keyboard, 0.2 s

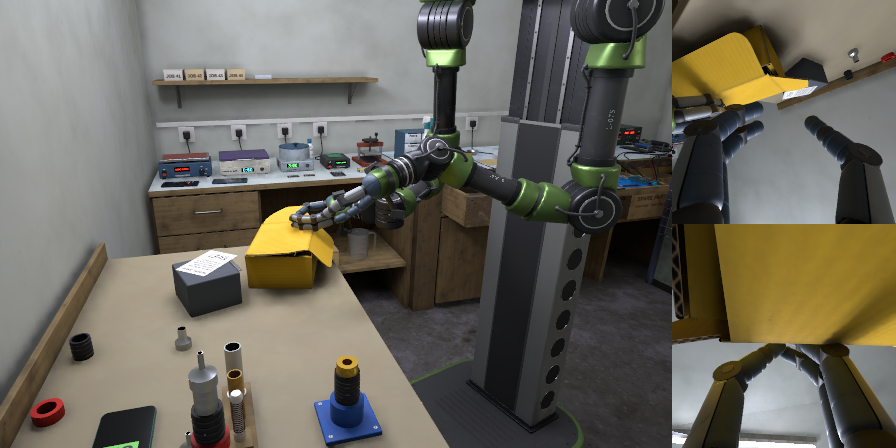R -100 371 1065, -95 18 -26, 30 23 -92, 0, tips 0 -7 145, 12 3 146, -12 2 146. L -5 298 898, -82 57 9, -32 -32 -89, 45, tips 0 32 146, 12 -31 147, -12 -30 146. Base. Camera 485, 0 34 94, 100 0 0

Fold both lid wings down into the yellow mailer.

L> a24 r15 w13 k1 e6 l10
